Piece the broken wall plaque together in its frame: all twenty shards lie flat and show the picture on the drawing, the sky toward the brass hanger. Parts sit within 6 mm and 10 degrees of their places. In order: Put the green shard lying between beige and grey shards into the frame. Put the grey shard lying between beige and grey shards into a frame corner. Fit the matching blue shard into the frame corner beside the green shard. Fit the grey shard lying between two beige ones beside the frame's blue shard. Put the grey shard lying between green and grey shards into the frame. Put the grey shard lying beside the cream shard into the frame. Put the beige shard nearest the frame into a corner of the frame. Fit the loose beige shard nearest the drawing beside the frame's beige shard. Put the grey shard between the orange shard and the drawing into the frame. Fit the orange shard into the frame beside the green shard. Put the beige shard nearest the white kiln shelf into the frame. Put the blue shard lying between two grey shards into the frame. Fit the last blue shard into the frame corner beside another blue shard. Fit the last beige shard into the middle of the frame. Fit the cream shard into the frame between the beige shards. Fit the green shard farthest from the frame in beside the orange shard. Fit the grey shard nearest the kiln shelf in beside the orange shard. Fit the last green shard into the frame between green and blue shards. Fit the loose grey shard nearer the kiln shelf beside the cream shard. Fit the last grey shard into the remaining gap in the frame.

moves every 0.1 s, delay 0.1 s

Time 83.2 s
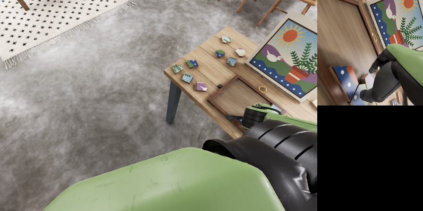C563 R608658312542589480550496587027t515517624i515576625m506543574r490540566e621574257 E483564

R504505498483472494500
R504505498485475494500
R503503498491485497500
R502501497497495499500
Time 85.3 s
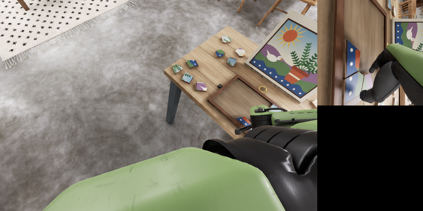C563 R611658308557580479514515598030t515516624i515578626m506543574r490540566e622557273 E483564

R498493511504501500500
R501493513506504500500
R509494516509508499500
R517495517512513500500
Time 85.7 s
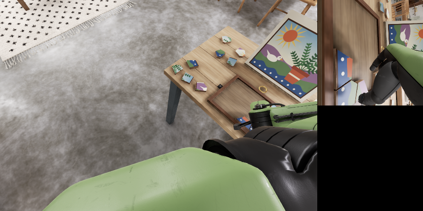C563 R611655314556581484517508598039t515510624i515584625m506543574r490540566e621554279 E483564

R524495521516518500500
R529494526518523500500
R530494528520526500500
R530494527522527501500
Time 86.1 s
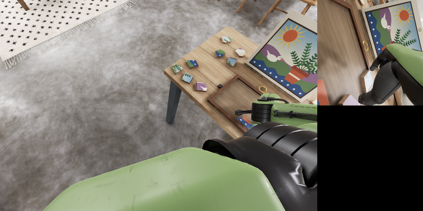C563 R621654323552584487544487589039t515509624i515584625m506543574r490540566e622563269 E483564

R528493527522528502500
R525495527521529503500
R520496526520529504500
R516497525520529505500
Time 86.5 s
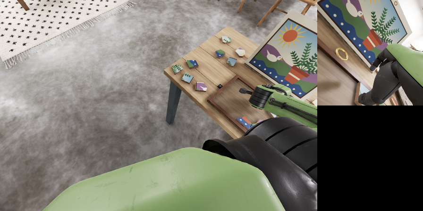C563 R632653334544590493576467556039t515509624i515584625m506543574r490540566e618579264 E483564

R512498526519530506500
R507500526517530507500
R500501526516530508500
R495502527514530509500
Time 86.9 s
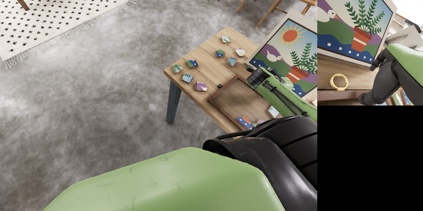C563 R635653346533594500594467509039t515509624i515584625m506543574r490540566e608594271 E483564

R488502527512531511500
R481502527510531512500
R472502527507531513500
R464502525504531514500
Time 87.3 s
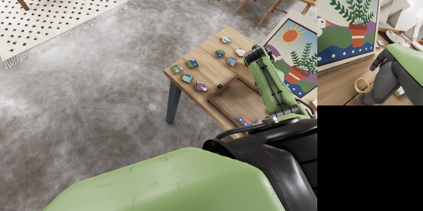C563 R629655358518598504591485462039t515509624i515584625m506543574r490540566e594602289 E483564

R456501520499530515500
R452501514495528514500
R455501506493522512500
R462502500492516509500
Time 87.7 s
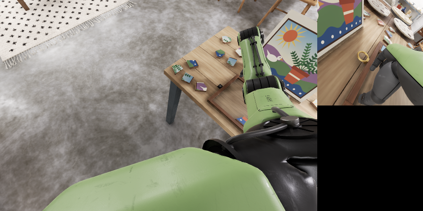C563 R607656365496600496567500426039t515509624i515584625m506543574r490540566e575596315 E483564

R472501496493511506500
R480501496494507504500
R490500497496504502500
hold
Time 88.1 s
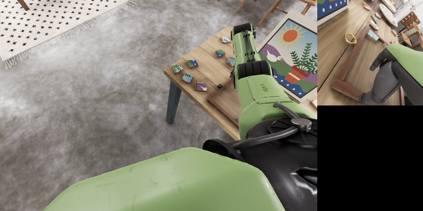C563 R598656364489599489558497418039t515509624i515584625m506543574r490540566e569592320 E483564

R500500500
hold
B500500501
R500500500 B498500508
R500500500500500500500 B494500523
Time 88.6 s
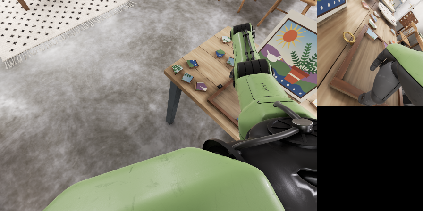C563 R598656363489599489557497418039t515509624i515584625m506543574r490540566e569591321 E483564

R499499500 B490500540
B487499554
R498499500 B485499564
B483499570
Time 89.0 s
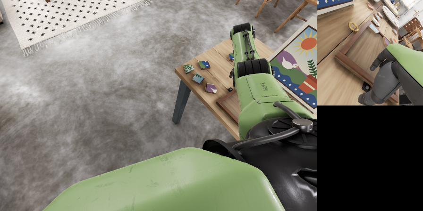C563 R598656363488599489557497418039t515509624i515584625m506543574r490540566e569591321 E483564

R499500500500499500500 B482499572
B482499570
B484499564
B487499554
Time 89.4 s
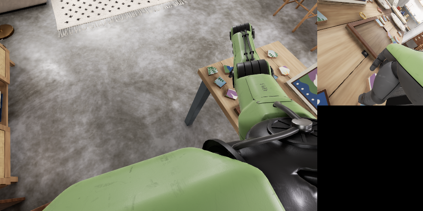C563 R597656364489599489558497419039t515509624i515584625m506543574r490540566e571592320 E483564

B490499540
R501501500 B494500524
R502500500500501500500
R503500500
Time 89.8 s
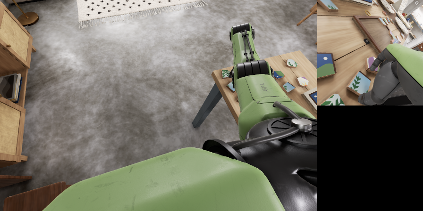C563 R598656363489599488558497419039t515509624i515584625m506543574r490540566e569592321 E483564

hold
hold
hold
R499506497
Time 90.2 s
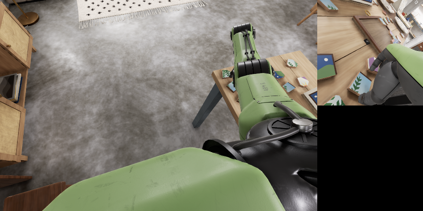C563 R598656363489599489557497418039t515509624i515584625m506543574r490540566e569591321 E483564

R498512495499499501500
R498516495499499502500
R499515497t500505500i500496500
R499512498501500501500t500506500
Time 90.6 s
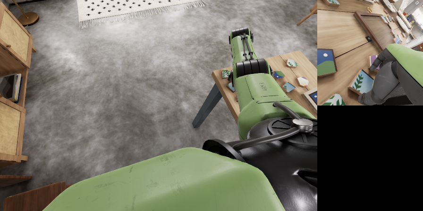C563 R598661362487598488558497419039t515510624i515584625m506543574r490540566e568591321 E483564

R500509499i500495500
R500505500t500504500i500495500
Rt500499500i500495500
Ri500499500
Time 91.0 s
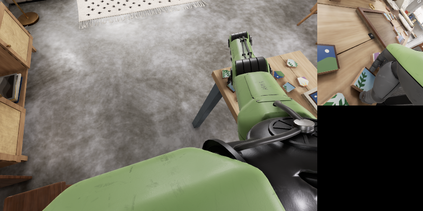C563 R598665361486598489558499419031t515514625i515579626m506543574r490540566e567590322 E483564

Rt501504499i501495499r500500499
R500500500500500500500t501510499i501492499m500500497r500500497
Rt501512499i501489499
R500500500m500500497r500500497
Rt501512498i501487498m500500497r500500497
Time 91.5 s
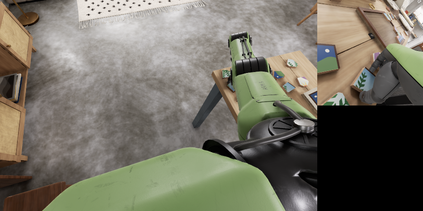C563 R598665361486598489558499419030t515515624i515577625m506543572r490540564e567590322 E483564

Rm500500497
Ri501488498m500500497r500500497
R500497500m500500497r500501497
R499492500499500500500
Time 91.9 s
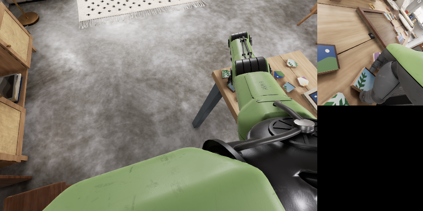C563 R598664361486598489558499419030t515515624i515576625m507543567r490541559e567591322 E483564

R500488503500498500500t500512499m500500497r500501498
R502488507501494501500
R504490512504488502500m500501498r500501498
R505491517507481503500
